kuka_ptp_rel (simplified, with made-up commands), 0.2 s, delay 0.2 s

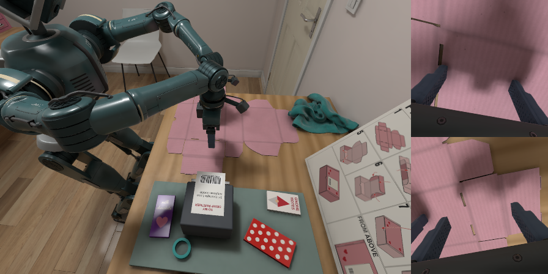R joints 106 25 -105 71 -72 85 -136, 562 -141 81, 1 4 -100, -1 -100 -4, 89. L joints 105 9 -116 68 -67 75 -128, 547 41 15, 1 0 -100, 1 -100 0, 91. Torso joints 307. Base. Camera 589 -575 539, -8 67 -74, 100 10 -2

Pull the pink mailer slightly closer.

L: PTP_REL {A1 0.25, A2 0.49, A3 -0.03, A4 1.16, A5 -0.16, A6 -0.23, A7 0.59}
L: GRIP(90.7)
